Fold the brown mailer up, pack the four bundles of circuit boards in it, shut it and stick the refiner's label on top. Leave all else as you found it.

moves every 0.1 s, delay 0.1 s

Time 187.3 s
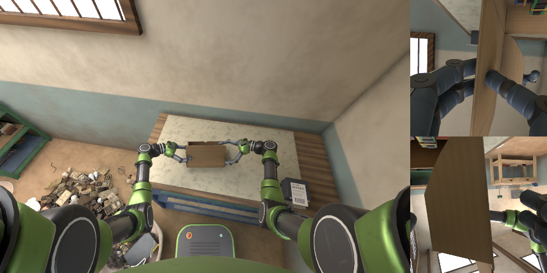C556 R525701354409534476526501404106t500427642i512551647m488551647e558657271 L475703351590534473529498596001t500515643i512496645m488498644e436658269 E500556

R539486495511497489500t500515503
R531476490518495483500t500509501i500501500
R522469486522494479500t500505500
R513462483523494477500
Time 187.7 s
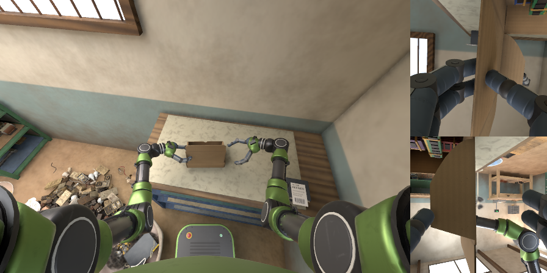C556 R537696353415548478530510405091t500444646i512552647m488553647e560657270 L475703351590534473529498596001t500515643i512496645m488498644e436658269 E500556

R505458481523494476500
R498454479523494476500
R492452478524494476500
R482456479524494475500
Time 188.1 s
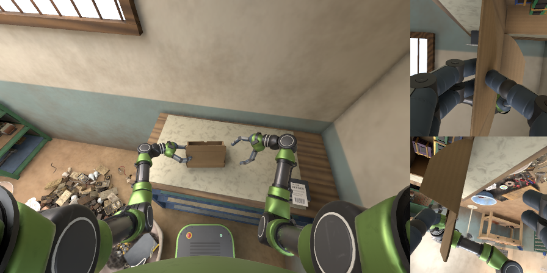C556 R540683348433574490541525412089t500446645i512553647m488553647e556660259 L475703351590534473529498596001t500515643i512496645m488498644e436658269 E500556

R471465481523494475500
R460474483523494475500
R454482485523494475500
R450486486523494477500
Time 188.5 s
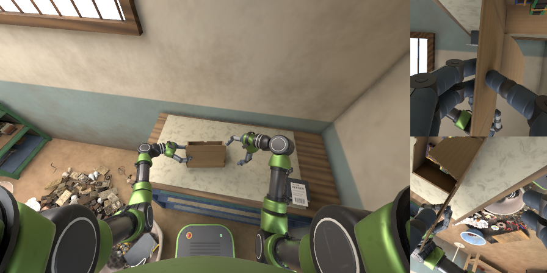C556 R531673342458590508555532423089t500446645i512553647m488553647e551661247 L475703351590534473529498596001t500515643i512496645m488498644e436658269 E500556

R448489487522494480500
R448491489520495484500
R449494490517496488500
R452498492512497492500
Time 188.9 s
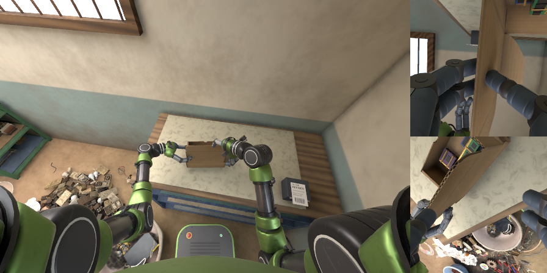C556 R514669339479594528568535435089t500446645i512553647m488553647e553660236 L475703351590534473529498596001t500515643i512496645m488498644e436658269 E500556

R455503494507498496500
R465505496
hold
R492502499
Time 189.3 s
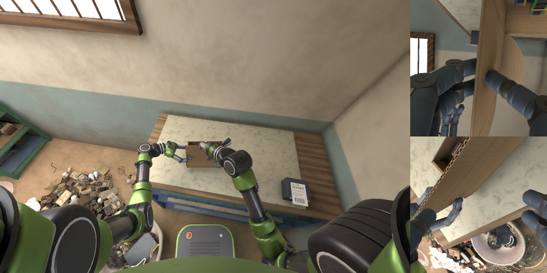C556 R500670337483592536571536439089t500446645i512553647m488553647e557660235 L475703351590534473529498596001t500515643i512496645m488498644e436658269 E500556

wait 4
Li500521488m500517491
R501501501
hold
hold
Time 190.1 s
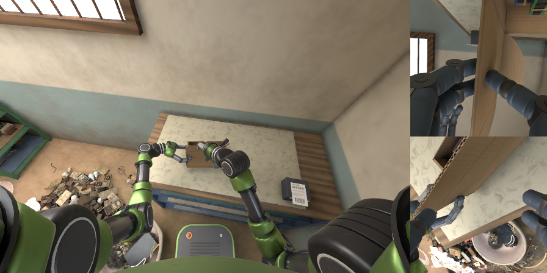C556 R499670337483592536571537440089t500446645i512553647m488553647e557660236 L475703351590534473529498596001t500515643i512496645m488498644e436658269 E500556

hold
R500501502
R500504510498499500500 L501507498
R500508519495499500500 L501508498
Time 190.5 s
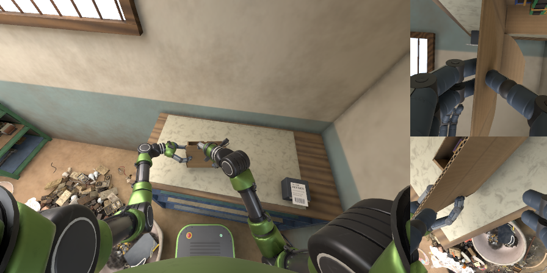C556 R499671338483592535571537440089t500446645i512553647m488553647e557660236 L475703351590534473529498596001t500515643i512496645m488498644e436658269 E500556

R499509526495499500500
R499508530 Lt500480490i500518491m500515492
R499506528497500497500
R499507526495501494500
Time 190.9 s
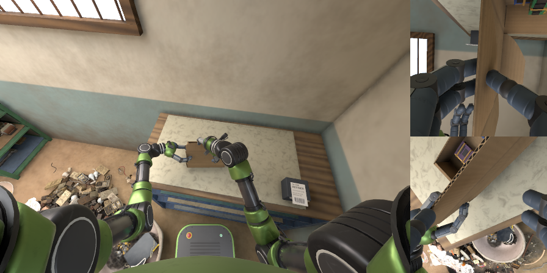C556 R499673346482593532571534439090t500446645i512553647m488553647e553660243 L475704352590534473529498596001t500515643i512496645m488499644e436658270 E500556

R499509524493502491500
R498511524491503490500
R498515523490503488500t500502501
R498517521491503488500 Li500520489
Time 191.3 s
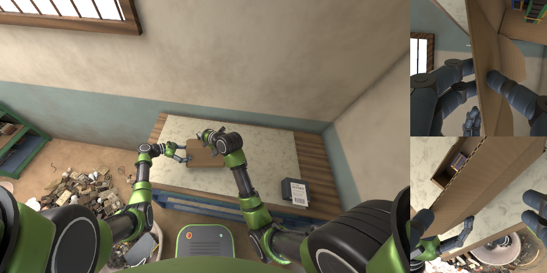C556 R499675354490596526572525435091t500444645i512553647m488553647e548660253 L475705351590534473529499596001t500516643i512494646m488501643e436658270 E500556

R499522513495502490500t500503501 Li500522488m500510494
R499528503502501494500
R500533495510500497500
R501535491517500498500t500504501
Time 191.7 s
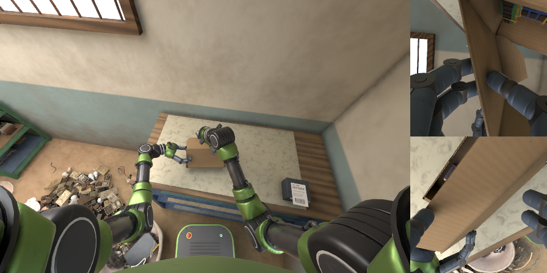C556 R499681358499597523572517433092t500444645i512553647m488553647e545659260 L475705350590534473529500596002t500516643i512493647m488501643e437658268 E500556

R501533490522500499500t500505501
R502530491524500499500
R502522492518499499500
Rt500506501
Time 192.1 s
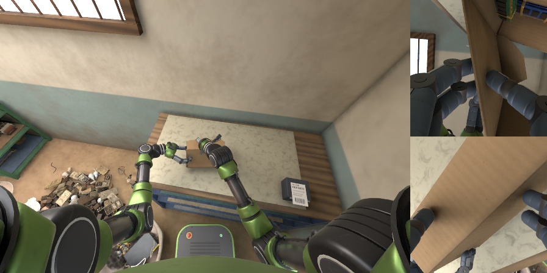C556 R499691357499589546572532438092t500444645i512553647m488553647e551661247 L475705350590534473529500596001t500515643i512493646m488501643e436658269 E500556

R501506497t500504501i500499500m500499500
Rt500506500i500495500m500496500
Rt500509501i500493501m500494501
Rt500510501i500492501
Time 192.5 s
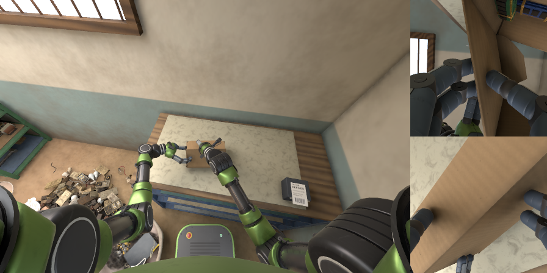C556 R499692357500586551572535441092t500443645i512553646m488551647e553660243 L475705351590534473529500596001t500515643i512493646m488500643e436658269 E500556

R500504498501499500500t500512501i500492501m500495500 L501501501
R501505500502500500500t500510501i500493501m500498500 L501501502
R501506501504500500500t500507500i500495500m500501499 L501501505
R502507502504500500500t500505500i500497500m500503500 L501501506
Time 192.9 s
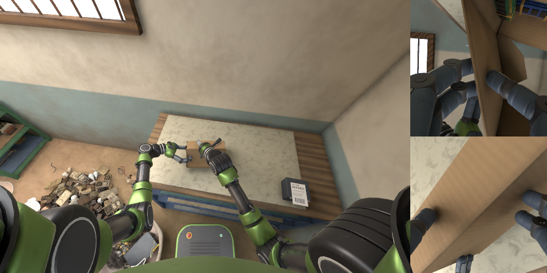C556 R499692357500585552572536441086t500446646i512552647m488546647e554660243 L475705351590534473529500596002t500515643i512493646m488501643e436658270 E500556

R502508502505500499500t500504500i500498500m500504500 L501501506
R502509502505500499500i500497500m500501500 L501501506
R501508502504499499500t500504501 Li500523487
L501502502
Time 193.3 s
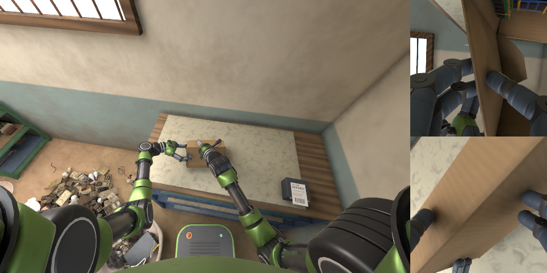C556 R499693359501582557571540442090t500444645i512552646m488549647e554660242 L475704354590534473529500596001t500515643i512493646m488501643e436657272 E500556

R501505499501499500500i500498501m500501500
hold
hold
Rt500505500
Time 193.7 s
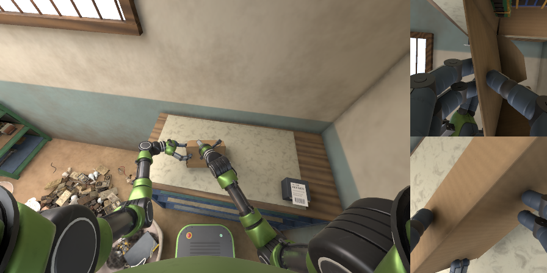C556 R499694359500581558571541443090t500443645i512552646m488549647e554660241 L475704354590534473529499596001t500515643i512494646m488501643e436657273 E500556

hold
R501506500t500504500
R500508501500498499500
R500510503501498499500
R500510503
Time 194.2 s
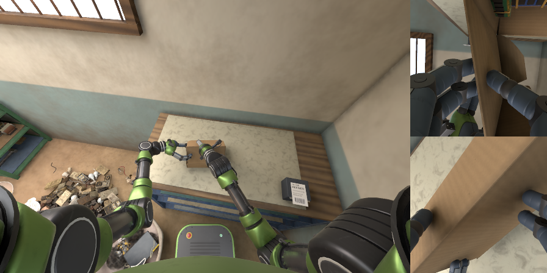C556 R499694359500581559571541443091t500443645i512552646m488549647e554660241 L475704355590534473529499596001t500516643i512494646m488501643e436657273 E500556

R500509502 Lm500509495
R500507501
hold
hold
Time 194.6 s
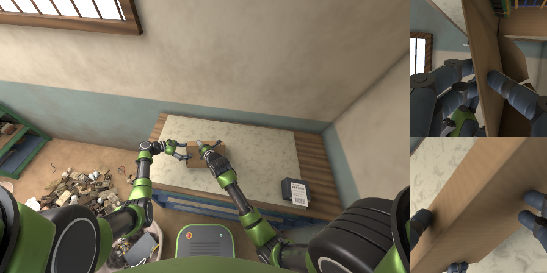C556 R499696360500580559572541444092t500443645i512554646m488549647e554660242 L475704355590534473529499596002t500516643i512494646m488502643e436657273 E500556

hold
Lt500489496i500512495m500504498
Lt500501500i500501500m500501500
L502502496t500501500i500499500m500498500
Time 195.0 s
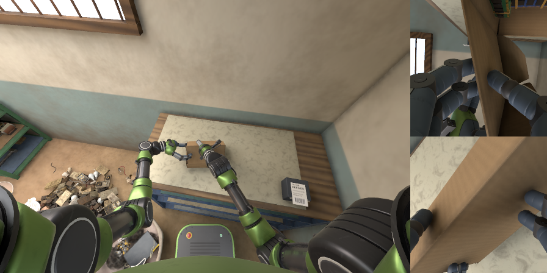C556 R499696360500580559572541444092t500443645i512554646m488549647e554660242 L475704355590534473529499596003t500517643i512493646m488501643e436657273 E500556

Lt500502500i500498499m500497500
R501502498500499500500 Lt500502500i500497499m500496500
Lt500508501i500489500m500487502
Lt500511502i500484500m500482503
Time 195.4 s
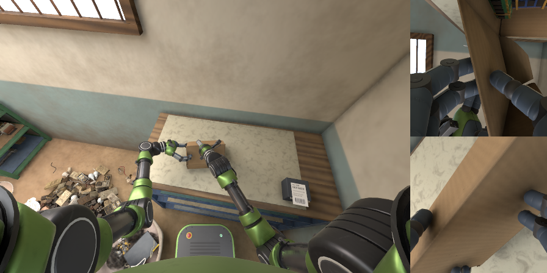C556 R499696360500580559572541444092t500443645i512554646m488549647e554660242 L475705354590534473529499596010t500521643i512490646m488498643e436657272 E500556

Lt500511502i500489501m500483503
Lt500509501i500495500
Lt500506501m500494501
hold
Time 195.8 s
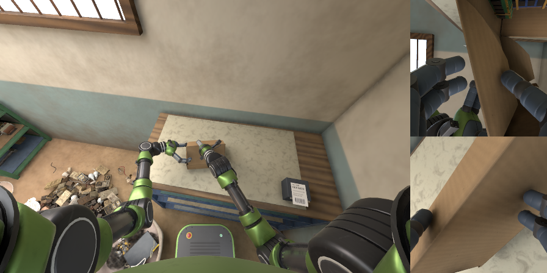C556 R499696360500580560572541444092t500443645i512553646m488549647e554660241 L475705354590534473529499596037t500533645i512478647m488480646e436657272 E500556

Lm500498500
Lt500499500
Lt500498500
Lt500497500
Lt500497500
Lt500496499
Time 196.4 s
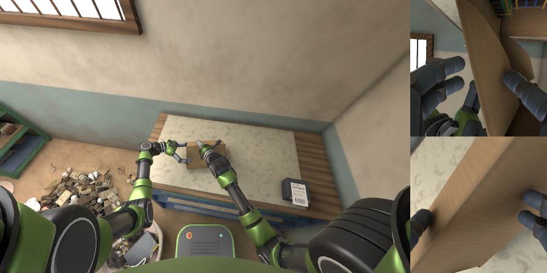C556 R499696360500580560572541444092t500443645i512553646m488549647e554660241 L475705354590534473529499596040t500534646i512478646m488478646e436657272 E500556

hold
Lt500496499
Lt500496500
hold
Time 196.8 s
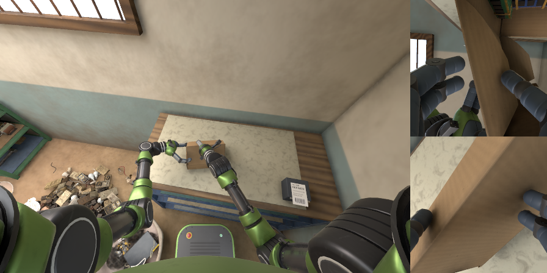C556 R499696360500580560572541444092t500443645i512553646m488549647e554660241 L475705354590534473529499596038t500532645i512478646m488478646e436657272 E500556

Lt500496500
hold
hold
hold
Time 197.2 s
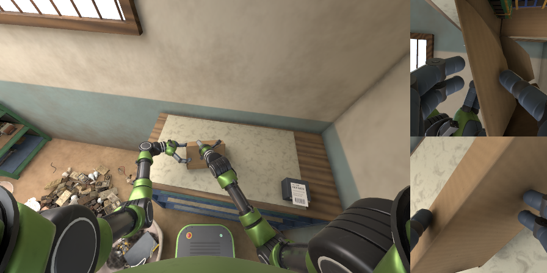C556 R499696360500580560572541445092t500443645i512553646m488549647e554660241 L475705354590534473529499596036t500530646i512478646m488478646e436657272 E500556

hold
hold
hold
hold
Lt500498499
Lt500499499
hold
Lt500499500
hold
hold
hold
Lt500499500
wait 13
L500498504
L498494513
L492493519
L482496517
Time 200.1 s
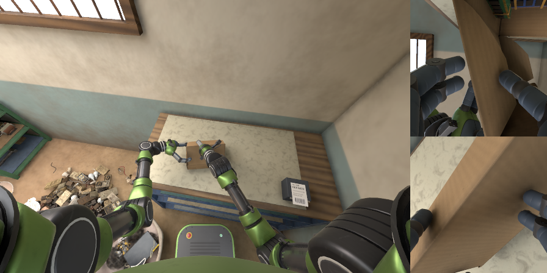C556 R499696360500580560572541445091t500443645i512553647m488549647e554660242 L475704355590534473529499596035t500530645i512478646m488478646e436656274 E500556

L472500512t500500501
L462501507t500495500i500502499
R500502497 L465505507504501506500
L479511510511503515500i500503499m500502499
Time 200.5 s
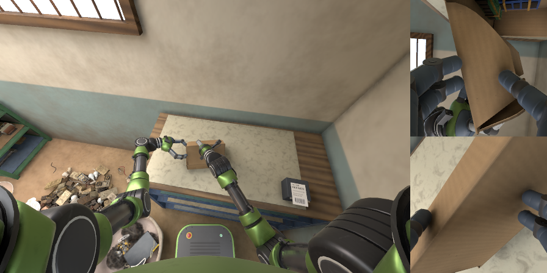C556 R499696360500580559572541444092t500442645i512552647m488549647e554660241 L468704360590534473529499596035t500529646i512476647m488478646e432654280 E500556

L494516514518504523500t500489496i500510497m500509497
L501517518522506528500t500498500i500501500m500499500
L502515520523506529500t500495499i500503500m500502500
L500511521523506529500t500504502i500496502m500495502
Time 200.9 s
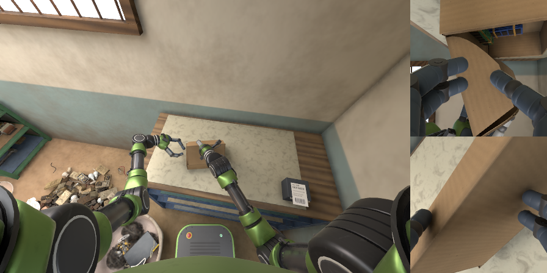C556 R499696360500580560572542444091t500442645i512552647m488549647e554660241 L462709364580556477534490594021t500520644i512481645m488482645e432653281 E500556

L502514519520505524500m500497501
L506523515516504519500t500503501
L508528510510502512500i500499500
L507526505
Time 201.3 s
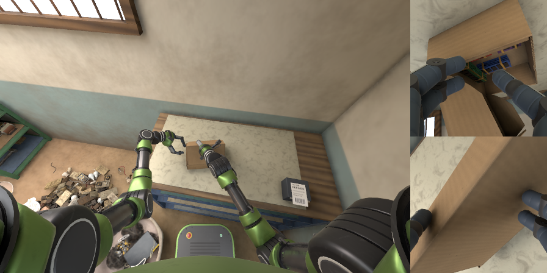C556 R499696360500580560572542444091t500442645i512552647m488549647e554660242 L462715371559580488544480588028t500523645i512478647m488478646e436654279 E500556

L503518502
L501509500501500501500
hold
hold
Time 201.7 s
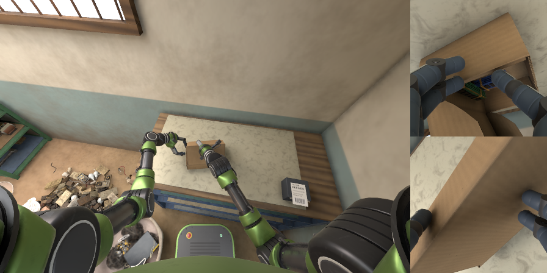C556 R499696361500580560572542444091t500442645i512552647m488549647e554660242 L464721373555583492546478586028t500522645i512478647m488478646e436654281 E500556

Lt500501501
Lt500502501
R501503500498499499500
R500506506491496499500
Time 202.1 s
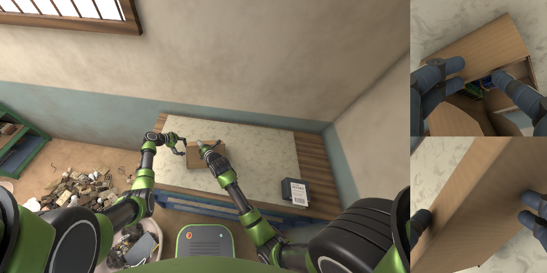C556 R499696361500580560572542445091t500442645i512551647m488549647e554660242 L464721374555583492546477586028t500522645i512478647m488478646e436654281 E500556

R500510514481493499500
R498515523471493498500 Lt500503502
R498519529465495498500
R498522530462497498500
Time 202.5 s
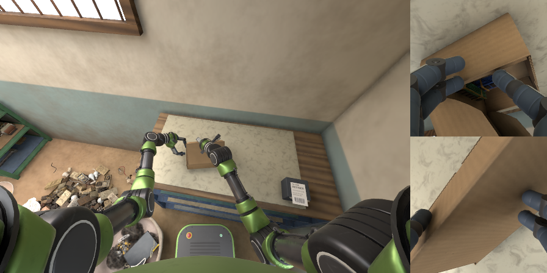C556 R499699366498591542575529440092t500442645i512552646m488549647e549660251 L464721374555583493546477586029t500523645i512478647m488478646e436654282 E500556

R498525528462498497500
R498527525463497497500
R498528521465497498500
R499526518468497498500 Lt500504501
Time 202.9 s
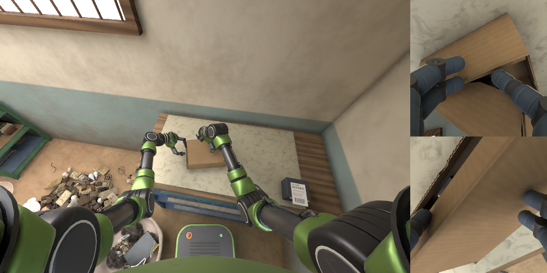C556 R498707374501600501575500434092t500442645i512553646m488549647e540655277 L464721374555583492546477586028t500522645i512478647m488478646e436654281 E500556

R500524514472498499500
R500518510479498499500 Lt500505501
R500511507487498500500
R500505510500498501500 Lt500505502
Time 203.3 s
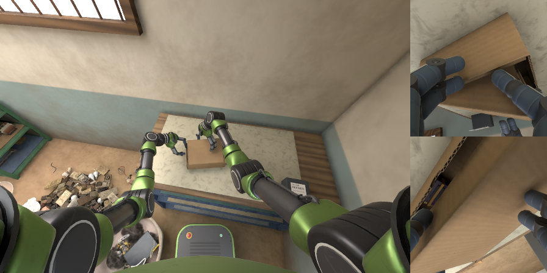C556 R498714378502595470575479438091t500443645i512554646m488549647e535641301 L464721373555583492546477586028t500523645i512478647m488478646e436654280 E500556

R500502515512499501500
R499503516523499502500 Lt500505502
R499506514528499502500 L500504499t500505502
R500509510528499503500t500500501i500497500m500504499 L501498499
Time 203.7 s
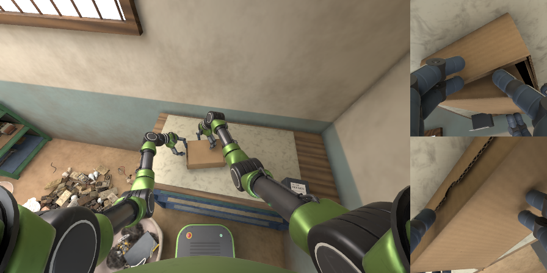C556 R498716383502598482576487436089t500446645i512555646m488549647e535640303 L464721373555583492546477586029t500523645i512478647m488478646e436654281 E500556

R500509507525499503500 L500490499
R501509505519499502500m500503500 L494479499
R500507502514499502500i500495501 L489470499
R501503500508500501500i500498501 L488475497t500498499
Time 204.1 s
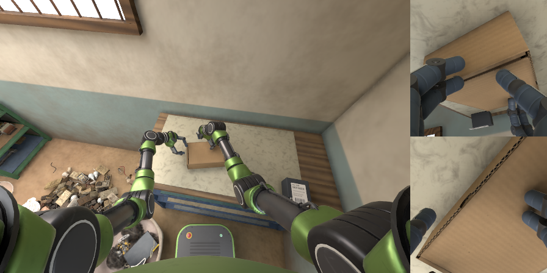C556 R498719385500600507577504436091t500446646i512553646m488554646e537648289 L463717373554584492546479586033t500527647i512478647m488478646e437654279 E500556

Lt500497499
Ri500501500m500498501 Lt500497499
L500498500t500498499
Rm500498501
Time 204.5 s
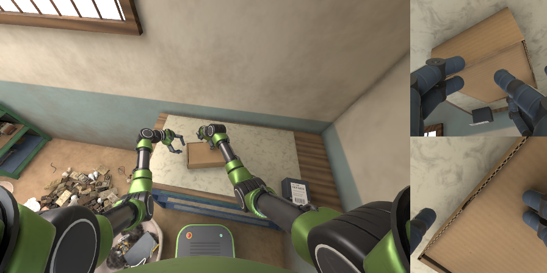C556 R498719386500599511577507436090t500446646i512552647m488554646e538650287 L460712372554584492546479586030t500525646i512478647m488478646e436655278 E500556

hold
hold
Rm500497501
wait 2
Rm500497501 L501500500
hold
Rm500496501
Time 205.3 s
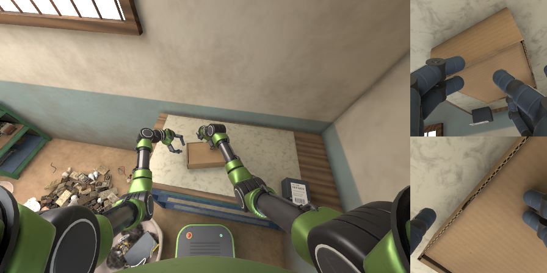C556 R498719386500599511577507436091t500446646i512553647m488554646e538650287 L460712373554584491546479586029t500524645i512478647m488478646e436655278 E500556

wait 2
R500493499t500507499i500492500m500491500 L495483497503501502500t500499500i500501500
R501482499t500510499i500488500m500488500 L488467494506503506500t500492498i500506499m500505499
R506469499t500511500i500488500m500488500 L474456485513507514500t500497500i500504500m500503500
R514461497t500512500i500488500m500488500 L460454476519510521500t500494499i500505499m500505499
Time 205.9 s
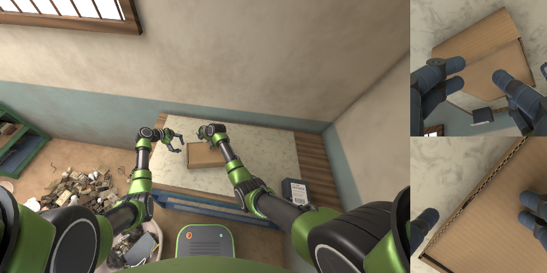C556 R498717385500599511577507436078t500451645i512547647m488547647e538650286 L459709372552585493547478585026t500522645i512479647m488478646e436655276 E500556

R533462494501501501500t500512500i500488500m500488500 L450453466522512527500t500486494i500512496m500512496
R551467491502502501500t500512500i500488500m500488500 L448451462522512530500t500498500i500502500m500501500
R566473486502502501500t500512500i500488500m500488500 L452453461519511529500t500504502i500497501
R572475483502502501500t500505500i500497500m500497500 L460457464516509526500
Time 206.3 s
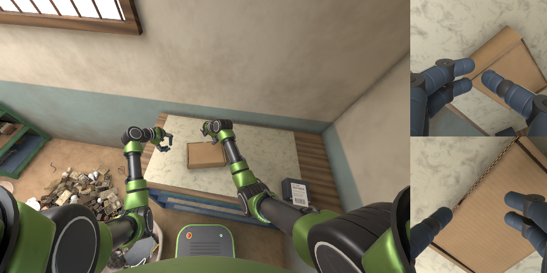C556 R506706384499599513576509436050t500465645i512533647m488533647e542653282 L444694364528595509563474573007t500511642i512488644m488487644e437659263 E500556

R573475478502501501500t500508498i500494499m500494499 L468463469512507521500m500498501
R572474473503501501500t500503500i500496500m500497500 L476470475509505517500m500499501
R569473468503500500500t500507499i500494499m500495499 L485480483505503511500
R566471463504500500500t500516495i500487496m500487496
